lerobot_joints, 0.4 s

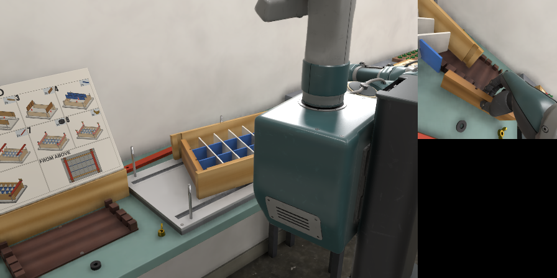R joints 105 102 -115 79 99 -44 -17, 405 -647 51, 0 0 -100, 98 -18 0, 11, tips 16 34 125, 22 59 126, 3 60 125, -10 40 66, -22 39 60. Torso joints 648. Base. Camera -253 630 660, 60 -67 -43, -76 -65 -3
{"j1.pos": 105.4, "j2.pos": 101.6, "j3.pos": -114.7, "j4.pos": 78.8, "j5.pos": 98.8, "j6.pos": -44.1, "j7.pos": -16.9, "grip.pos": 12, "thumb_x.pos": 15.7, "thumb_y.pos": 33.5, "thumb_z.pos": 124.8, "index_x.pos": 22.5, "index_y.pos": 59.2, "index_z.pos": 126.1, "middle_x.pos": 3.5, "middle_y.pos": 60.0, "middle_z.pos": 124.6, "ring_x.pos": -9.9, "ring_y.pos": 40.0, "ring_z.pos": 66.3, "little_x.pos": -21.6, "little_y.pos": 39.3, "little_z.pos": 59.8, "t1.pos": 648.1, "forward.pos": 0.0, "left.pos": 0.0, "turn_left.pos": 0.0}

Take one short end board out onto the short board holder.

{"j1.pos": 105.0, "j2.pos": 101.9, "j3.pos": -116.0, "j4.pos": 79.0, "j5.pos": 99.8, "j6.pos": -41.4, "j7.pos": -17.2, "grip.pos": 0, "thumb_x.pos": 17.2, "thumb_y.pos": 50.0, "thumb_z.pos": 119.2, "index_x.pos": 21.2, "index_y.pos": 48.5, "index_z.pos": 122.3, "middle_x.pos": 3.9, "middle_y.pos": 55.6, "middle_z.pos": 122.9, "ring_x.pos": -9.9, "ring_y.pos": 40.0, "ring_z.pos": 66.4, "little_x.pos": -21.4, "little_y.pos": 39.3, "little_z.pos": 59.9, "t1.pos": 648.1, "forward.pos": 0.0, "left.pos": 0.0, "turn_left.pos": 0.0}
